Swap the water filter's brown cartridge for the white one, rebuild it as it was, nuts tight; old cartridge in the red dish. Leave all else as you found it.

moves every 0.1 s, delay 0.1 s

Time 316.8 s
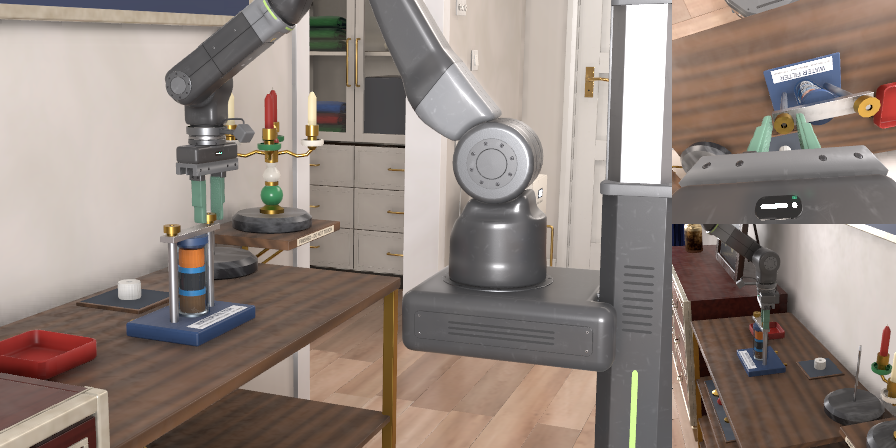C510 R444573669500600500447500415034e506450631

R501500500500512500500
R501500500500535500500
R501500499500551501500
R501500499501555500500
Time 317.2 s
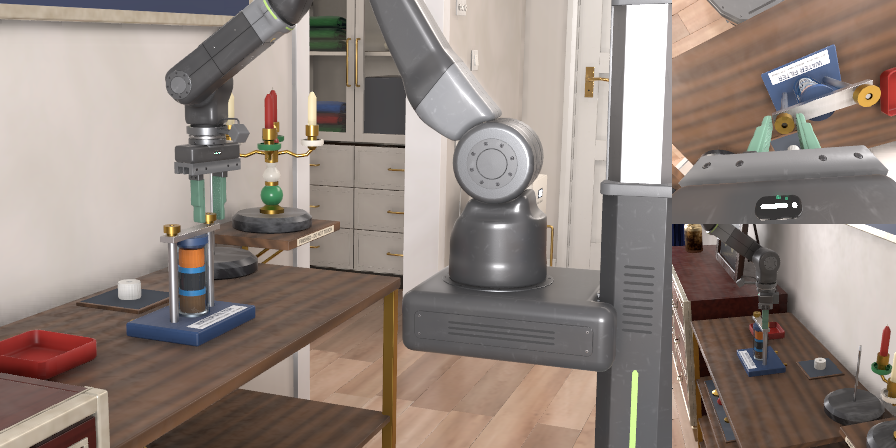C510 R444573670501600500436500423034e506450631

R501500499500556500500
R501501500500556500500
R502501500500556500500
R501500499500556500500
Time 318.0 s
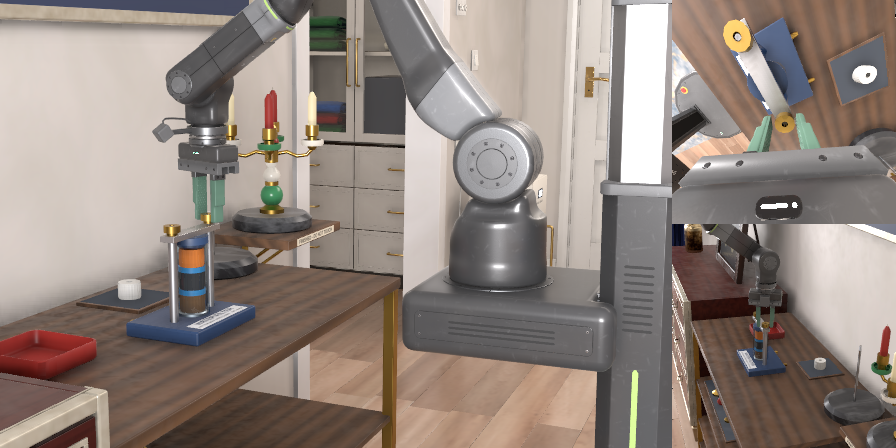C510 R444573669500600500437500577034e507450631

R501500500500556500500
R501500499500556500500
R501501499500556500500
R502501499500556500500
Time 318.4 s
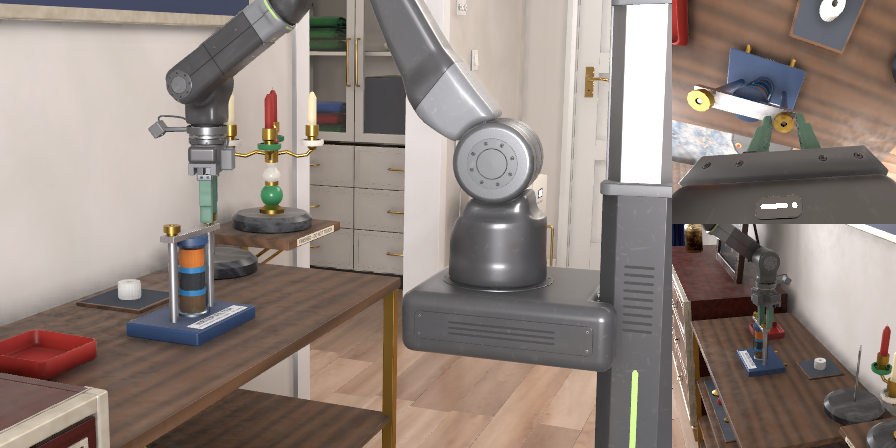C510 R444573670500600500515500599034e507450631

R502500499500556500500
R501500499500557500500
R501500500500557500500
R501500500500556500500
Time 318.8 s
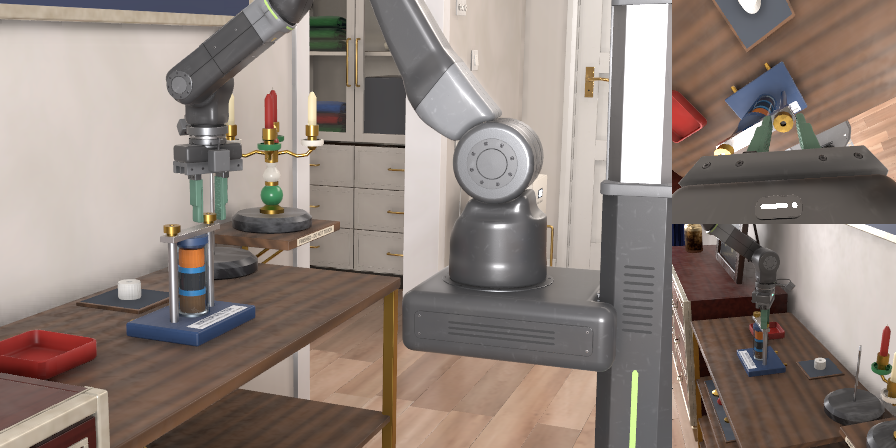C510 R444573669500600500583500555034e507450631

R501500499500556500500
R501500499500556500500
R501501499500556500500
R501501500500556500500
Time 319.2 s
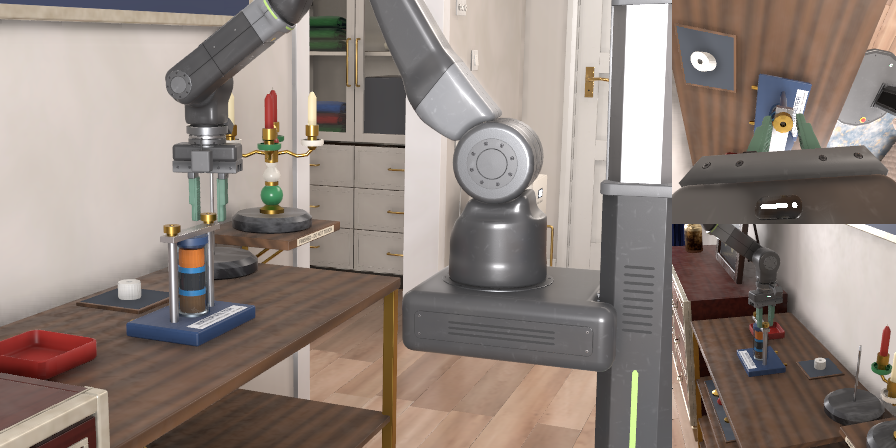C510 R444573669500600500597500475034e506450631

R501500500500556500500
R501500500501556500500
R501500499501544500500
R501500499500521501500
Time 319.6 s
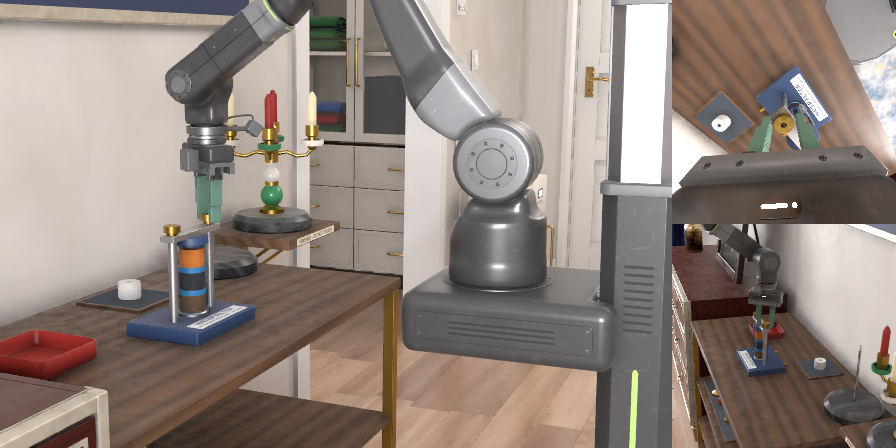C510 R444573670500600500547500412034e506450631

R502500499500505501500
hold
hold
R501500500500500500466
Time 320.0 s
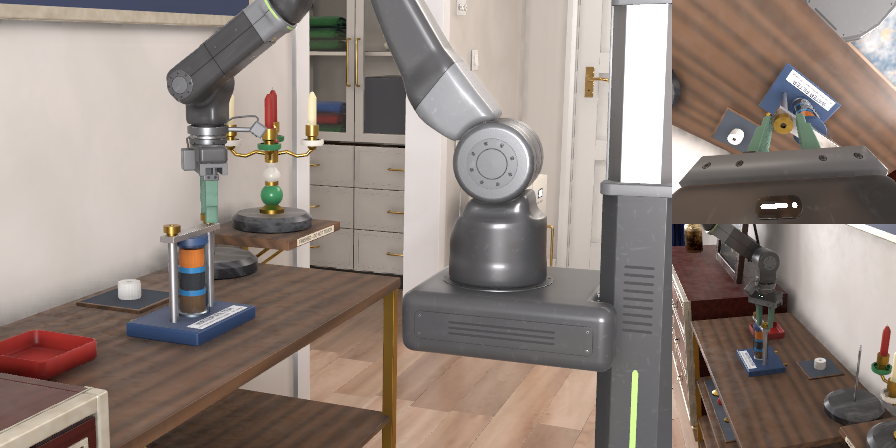C510 R444573669500600500529500404034e507450631

hold
R501501499
R501501499
hold
hold
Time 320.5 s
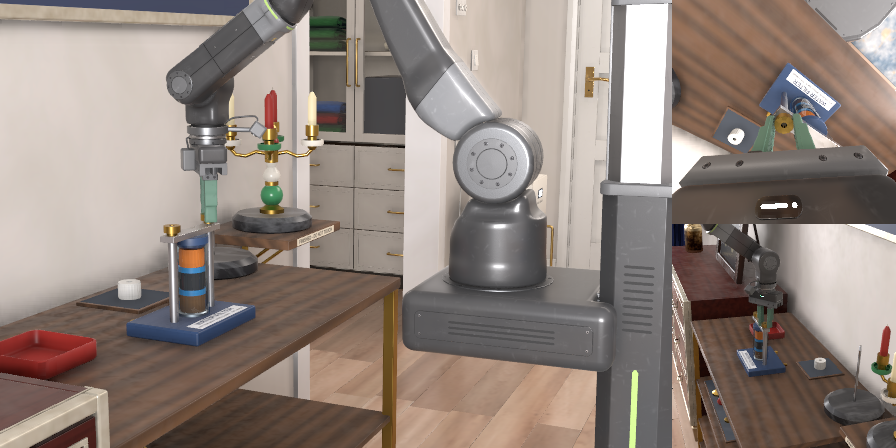C510 R444573670500600500529500404025e507450631

R501500499500488500500
R501500499500465500500
R501500499500449500500
R501500499500445500500
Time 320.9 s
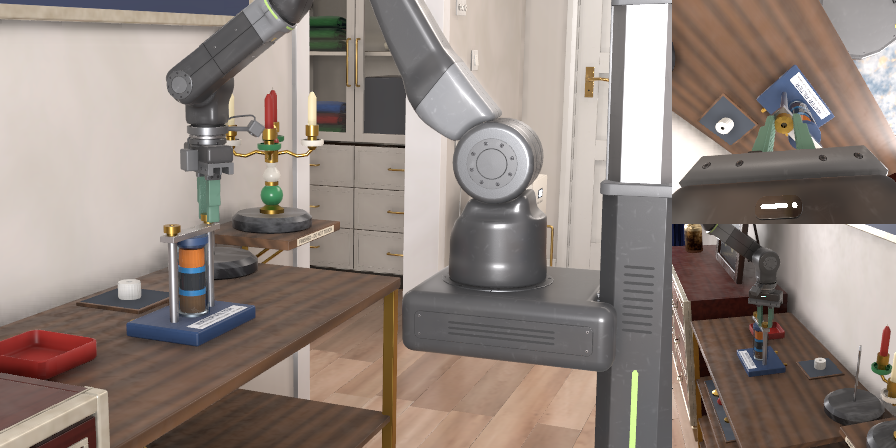C510 R444573670500600500559500419025e507450631

R502500499500444500500
R502500498500444500500
R502500498500444500500
R502500498500444500500
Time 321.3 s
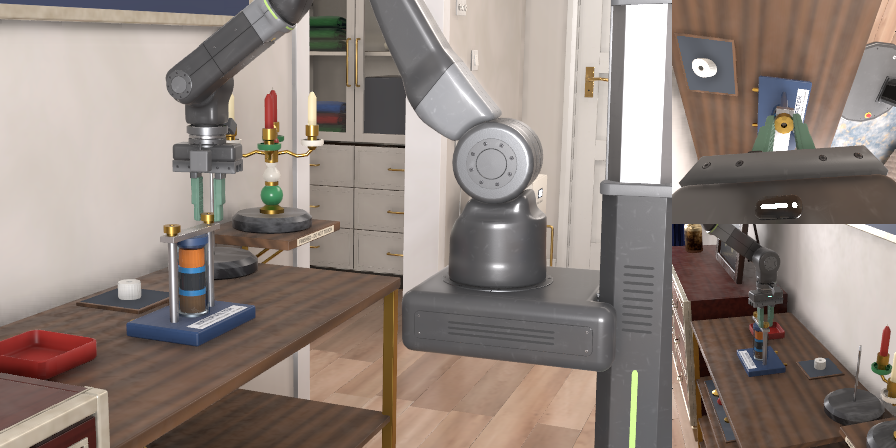C510 R444573670500600500599500489025e507450631

R502500498500444500500
R502500498500444500500
R503500498500444500500
R503500498500444500500
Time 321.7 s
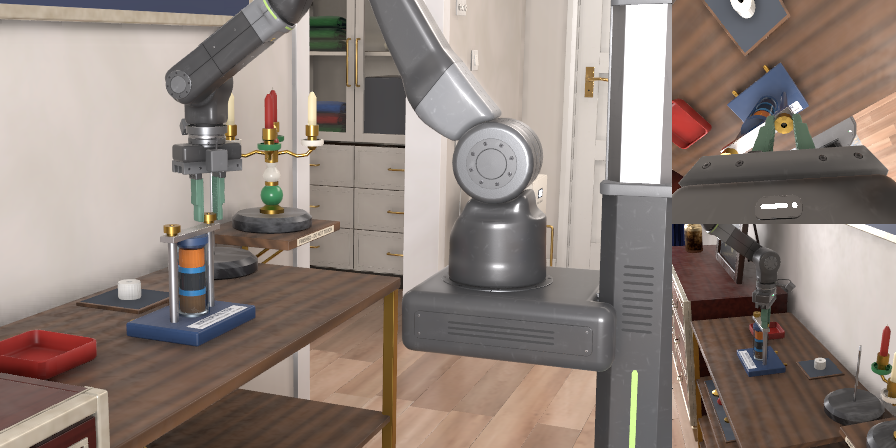C510 R444573670500600500581500558025e507450631

R503500498500444500500
R503500499500444500500
R503500499500444500500
R503500499500444500500
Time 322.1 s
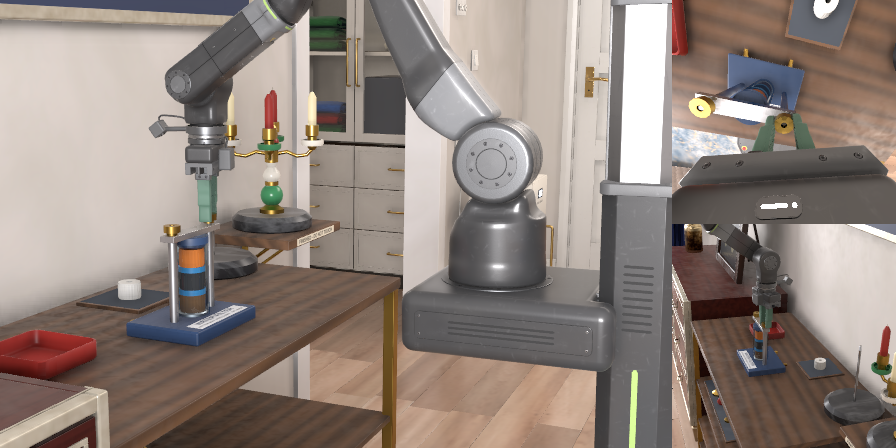C510 R444573670500600500501500600025e507450631

R503500499500444500500
R503500499500444500500
R503500499500444500500
R503500500500444500500
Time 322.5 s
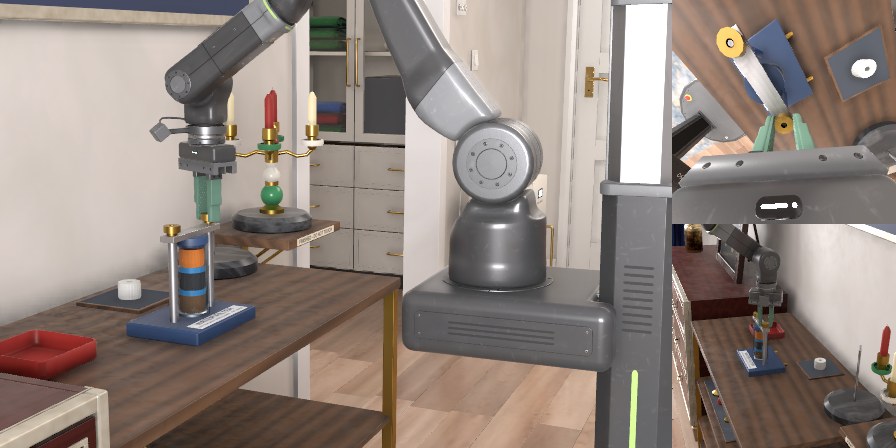C510 R444572669500600500434500576025e507450631

R503500500500443500500
R503500500500444500500
R502500500500444500500
R502500500500444500500
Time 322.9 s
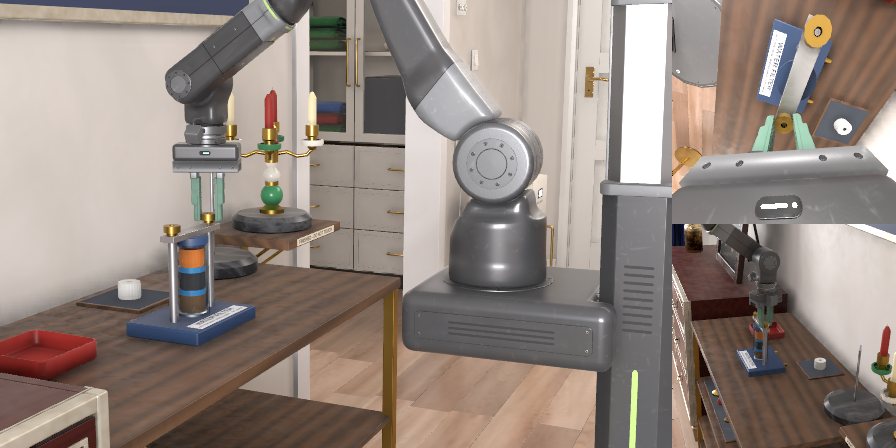C510 R444572669500600500400500492025e507450631

R502500500500444500500
R502500500500444500500
R502500500500456500500
R502500500500478500500
